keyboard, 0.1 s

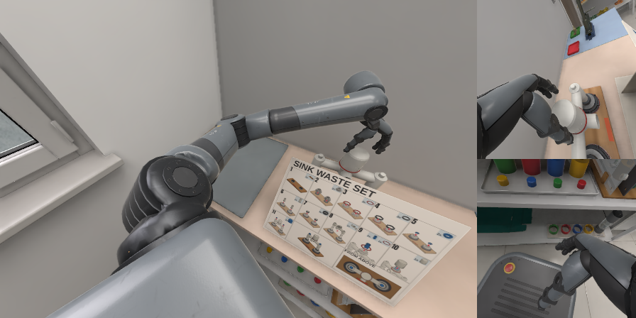R 151 988 -51, -52 85 8, 78 43 46, 96, tips 17 -13 122, 29 106 123, 6 107 125, -18 107 121. L 424 363 403, 0 100 2, -100 0 -2, 87, tips 17 5 124, 28 -97 125, 6 -99 125, -13 -41 64. Base. Head 54 46. Camera 1466, 0 72 70, 100 0 0

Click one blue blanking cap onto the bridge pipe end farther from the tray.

L> r1 x2 thumb 0 -2 0 index 0 1 0 ring 0 0 1
